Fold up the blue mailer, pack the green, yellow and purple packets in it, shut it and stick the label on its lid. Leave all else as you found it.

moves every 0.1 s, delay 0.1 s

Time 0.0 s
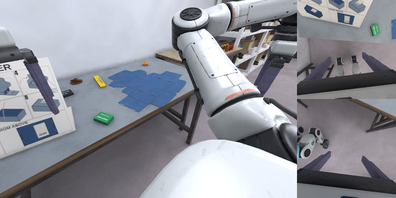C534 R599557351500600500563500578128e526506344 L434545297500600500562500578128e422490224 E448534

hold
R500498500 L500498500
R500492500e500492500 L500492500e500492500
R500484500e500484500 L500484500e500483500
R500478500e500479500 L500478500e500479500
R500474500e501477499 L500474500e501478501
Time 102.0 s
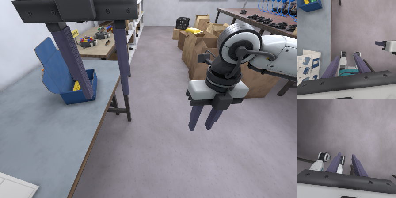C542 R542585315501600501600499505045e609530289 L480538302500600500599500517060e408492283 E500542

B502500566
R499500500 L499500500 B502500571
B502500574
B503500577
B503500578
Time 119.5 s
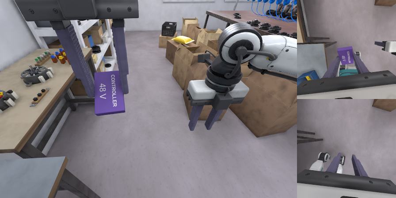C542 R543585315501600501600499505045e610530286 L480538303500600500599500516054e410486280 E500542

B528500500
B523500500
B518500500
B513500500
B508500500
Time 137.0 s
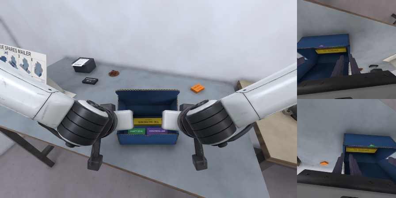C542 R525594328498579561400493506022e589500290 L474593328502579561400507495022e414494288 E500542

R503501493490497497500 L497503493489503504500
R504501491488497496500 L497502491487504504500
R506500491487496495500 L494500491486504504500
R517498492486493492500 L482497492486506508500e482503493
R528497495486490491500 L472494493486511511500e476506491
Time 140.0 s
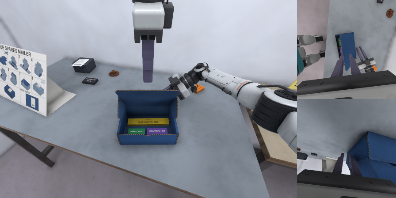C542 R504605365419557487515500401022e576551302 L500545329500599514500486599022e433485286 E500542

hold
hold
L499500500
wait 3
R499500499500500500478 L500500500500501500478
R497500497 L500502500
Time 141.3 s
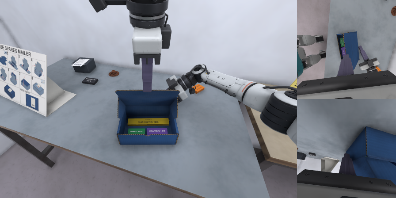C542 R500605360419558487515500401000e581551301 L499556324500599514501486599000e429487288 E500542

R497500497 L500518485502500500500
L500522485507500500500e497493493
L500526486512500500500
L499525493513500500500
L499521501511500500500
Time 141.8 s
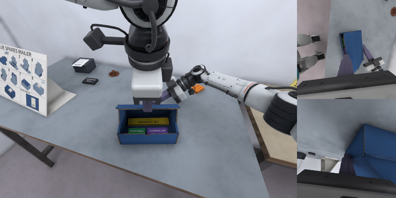C541 R500605361419558489514501401000e582551301 L499566315500596529500471596000e428483284 E500542

L499518506509500500500
L499517507508500500500
L499516506506500500500
R499501497 L499516506
L499517507500500501500
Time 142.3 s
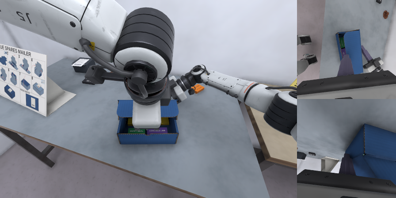C542 R499605360419558488514500401000e582551300 L499575316501592540500460592000e431482284 E500542

L499518509497500501500
L500517511494500500500
L500516511492500500500
L500514511493500500500e500513510
L500510508494500500500e500509507
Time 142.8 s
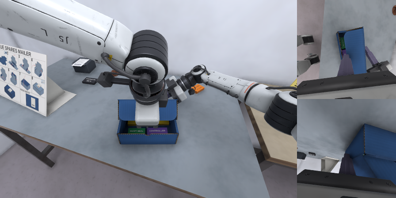C542 R499605360419557488515500401000e583551300 L499583321500596529500471596000e431489290 E500542

L500497500
L500483494499500500500
L500470494
L500465497
L500474502
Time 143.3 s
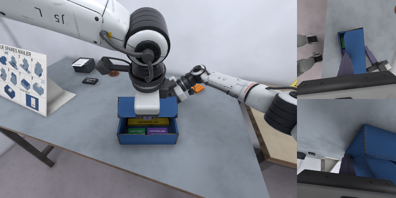C542 R499605360419557488515500401000e583551300 L499573319500597526501474597000e429486287 E500542

L500488506
L500505503
L500517498
L500524497
L500525500e505505505
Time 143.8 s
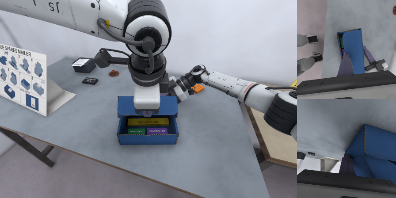C542 R499605360419557488515500401000e582551300 L499576320500597526500474597000e429488288 E500542

L500523502
L500519504
L500514504
L500509504
hold
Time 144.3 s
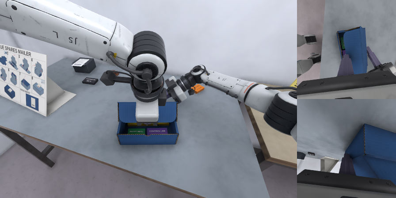C542 R499605360419557488515500401000e582551300 L499585321500597526501474597000e431491291 E500542

L500502502
hold
hold
L500490491
L500478481
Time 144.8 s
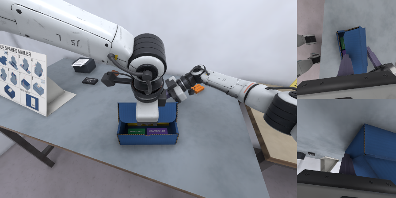C542 R499605359419557487515500401000e582551300 L499584319500597526501474597000e431490290 E500542

L500464483499500500500
L500454489498500500500
L500450495497499500500e493486485
L500452499497499500500e496488487
L500462501497500500500e498492492
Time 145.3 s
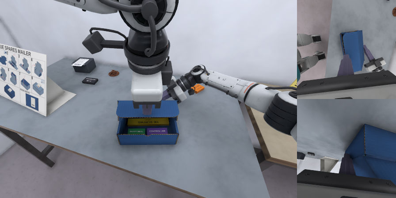C542 R499605359419557487515500401000e582551300 L499559314500597523500477597000e427482283 E500542

L500475501
L501488500
L500497500
L500500500
hold
L500502501
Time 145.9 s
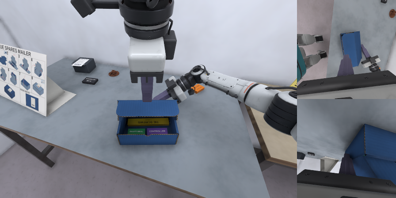C542 R499605359419558487515500401000e582551300 L499553315500598521500479598000e427481281 E500542

L500511506502500500500
L500522511504500500500
R499500500 L500526512
L500526509502500500500
R499500500500499500500 L500524505
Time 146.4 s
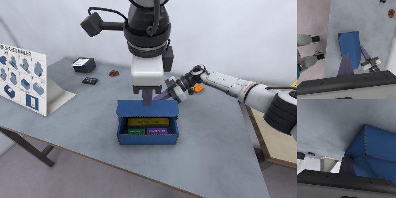C542 R499605359419558487515500401000e582551300 L499562319500597525500475597000e428484285 E500542

L500523500
L500523498
L500523497
L500524499e505504504
L500524501
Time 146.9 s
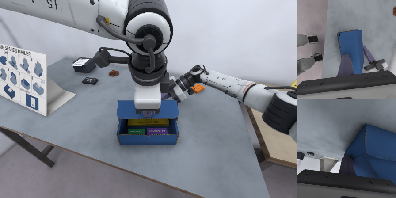C542 R499605359419558487516500401000e582551300 L499575319500597526500474597000e430487288 E500542

L500521503
L499518505
L499513506
L499508505
L500505503
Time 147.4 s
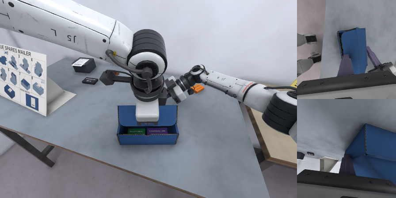C542 R499605359419558487516500401000e582551300 L499585321500597525500475597000e431490291 E500542

hold
hold
hold
L499506501497500500500
L499513500494500500500
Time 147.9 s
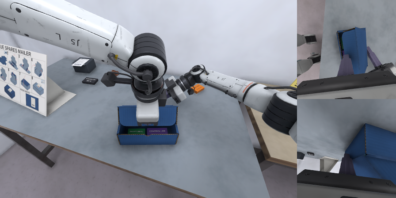C542 R499605360419558487516500401000e582551301 L499586321500597525500475597000e431492292 E500542

L500518498491500500500
L500520496489500500500
L500520496489500500500
L500520497489500500500
L500517499491500500500
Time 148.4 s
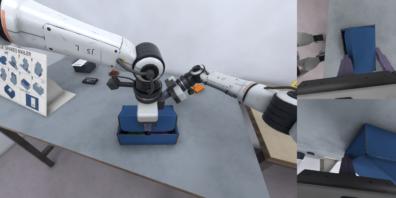C542 R499605360419558487516500401000e582551300 L499595319500600506500494600000e432502298 E500542

L500513501493500500500
L499508502
L499504503499499500500
L499502500
L499501497
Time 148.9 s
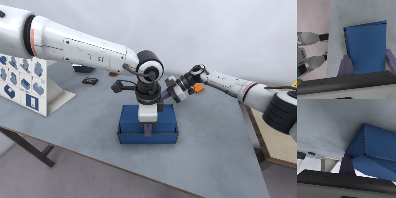C542 R499605360419558488515501401000e582551300 L500600318500600497499503600000e432506299 E500542

L499500494501500500500
L500495492503500500500
L500485491505500500500
R500500499 L500474492506500500500e497476488
L500464499506500500500e496475486
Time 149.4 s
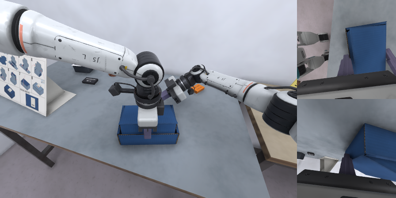C542 R499605359419557487516500401000e582551300 L499596314500600503499497600000e431499296 E500542

L500461507504500500500e495481488
L500472517500500500500
L500485523497500500500
L500494516
hold
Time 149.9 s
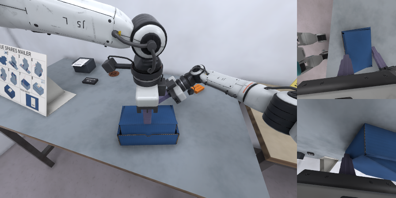C542 R499605359419557487516500401000e582551300 L499581321500600506499494600000e430496294 E500542

hold
hold
R500500503500500500540 L501514516497500500500
R503498507500500500540 L501526528494500500500
R512492514500499499540 L500527519
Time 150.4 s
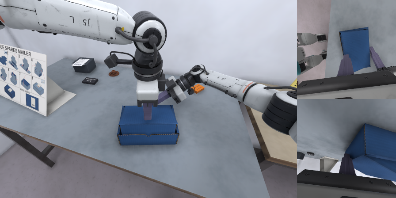C541 R499605360419558487516500401000e580551301 L499585326500600502499498600000e433502298 E500542

R522481517502497497540 L500521503
R527466507505490491526 L500515497
R529458498508483483500 L500514497
R529455494510480479500 L500513498
R528455491511480479500 L500512499
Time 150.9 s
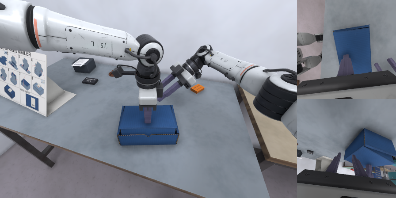C542 R512589364434572479534504406045e570534304 L500595327500600500499500600000e433506300 E500542

R527457491511479478500 L500513499
R525459491510479478500 L500513500
R523461491510479478500 L500510500
R525462492511479478500 L500507500
R524462492511479479500 L500504500
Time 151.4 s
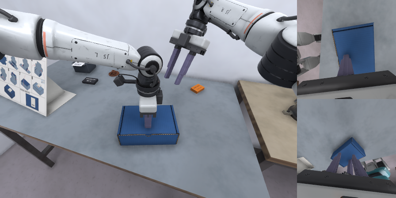C542 R527565359478595479569500428045e561513302 L500601327500600500499500600000e434509301 E500542

R523462492510479479500 L500501500
R523462492510479479500e502464485 L500493500
R523462492510479479500e506463482 L498484500
R525461492510480479500 L488476499500500497500
R524460492510480479500 L475474497500502494500e461485487
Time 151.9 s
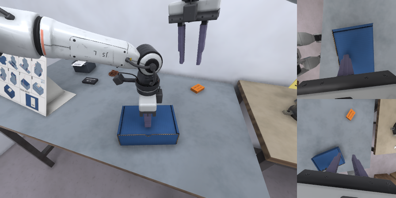C542 R540543355523597500589479459045e565494293 L499596327501600500500500600000e430506299 E500542

R523459493511480479500e512464472 L462476487500509493500
R524461493511480479500e514465468 L453479476501515493500
R524465493510480480500e518472470 L452484470502518493500
R523470496510480480500 L456488469502518495500
R521476499510480479500 L467492475501514497500
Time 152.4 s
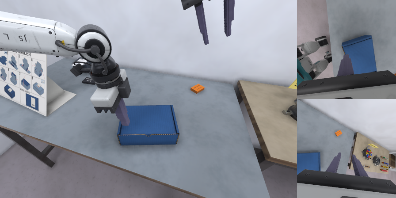C542 R553522351553578534585449487045e575477276 L476585316515599501522495597000e396503284 E500542

R518482500510480479500 L478495483500510498500
R517490503510480479500e527496482 L488498491
R515496505510480479500e529501486 L496500497499502501500
R512502507510480480500
R509506507509482482500e526508493
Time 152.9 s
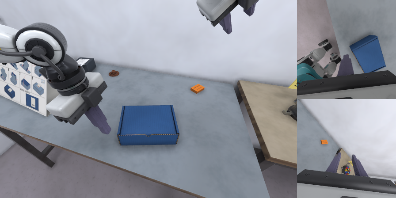C542 R563515353557544570559419502045e589475266 L467583310517598500534494594000e388506278 E500542

R506506505507486486500e522510498
R503505504505490490500e518511501
R502503502503495494500
R501501501
R500500500500500500500
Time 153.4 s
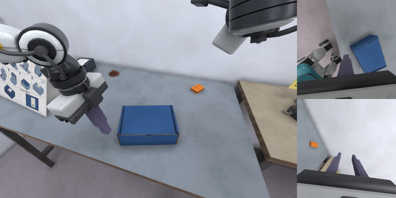C542 R565518355549525584540409503045e597479266 L467583310517599500534494594000e388505278 E500542

hold
R500500500
B500500504
B501500511
B502500519
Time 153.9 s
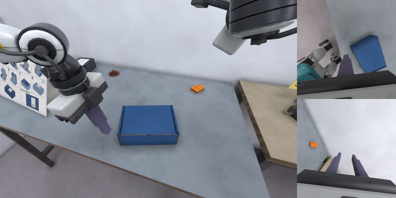C542 R565518355548525584540409504045e596479267 L467583310517599500534494594000e388505278 E500542

B503500527
R499500501 B503500534
L499500500 B504500541
B504500547
B505500553
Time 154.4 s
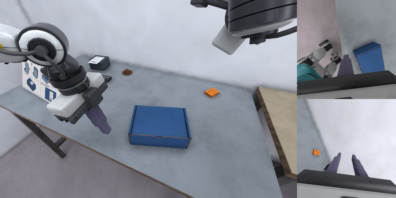C542 R565518355549525584541409503045e595479268 L467583310517599500534494594000e387506276 E500542

R499500500 B505501559
B506501564
R499500500500499500500 B506500569
B507500572
B507500575
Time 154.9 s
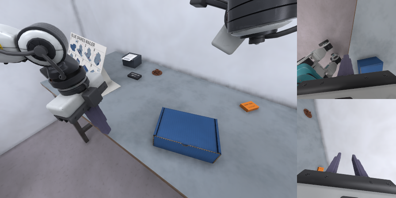C542 R565518355548525584541409504045e595479269 L467583310517599500534494594000e387506275 E500542

R499500500 L499500500 B507501578
B507501580
B508501581
R500500500 B508500581
B507500580
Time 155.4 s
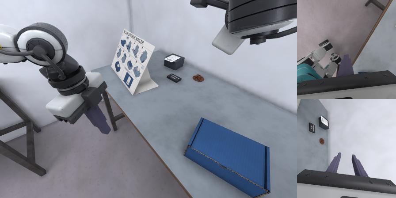C542 R565518355548525584541409504045e595479270 L467583310517598500534494594000e386506275 E500542

B507501578
B507501576
B507500574
B506500571
B506500566
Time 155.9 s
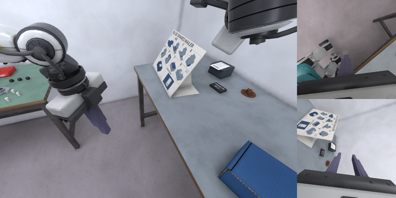C542 R565518355548525584541409504045e595479269 L467583310517598500534494594000e386506275 E500542

B506501561
B505501556
R501500500 B504500550
R501500499500500500500 B504500543
B504500537
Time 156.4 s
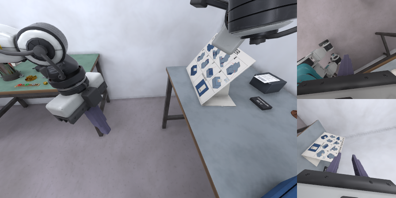C542 R565518355548525584540409504045e596479268 L467583310517598500534494594000e387506277 E500542

R500500500 L501500500 B503500530
L501500500 B502500522
R501499499 B501500514
R502500500 B500500507
hold
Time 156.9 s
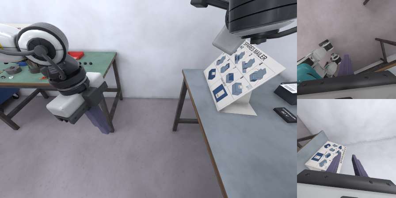C542 R565518355548525584540409504045e597479266 L467583310517599500534494594000e388505278 E500542

hold
hold
hold
R507500502501503506500
R515500503502507513500
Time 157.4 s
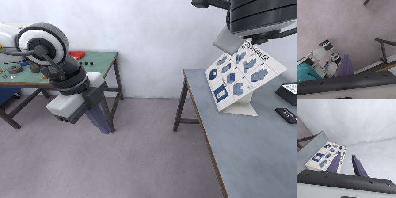C542 R567518355549526583544410502045e598480266 L467583310517599500534494594000e389505278 E500542

R521501505503510520500
R526502506504512525500
R529503506505514528500
R529504506506516531500
R528505506507517532500
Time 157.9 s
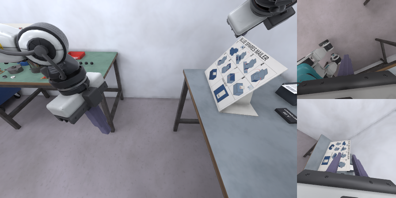C542 R581519358551544574579442480045e607487265 L467583310517599500534494594000e388505278 E500542

R526505506507517531500
R524506505507516531500
R522507505507516532500e515513493
R520507505507517532500
R518506506507517531500
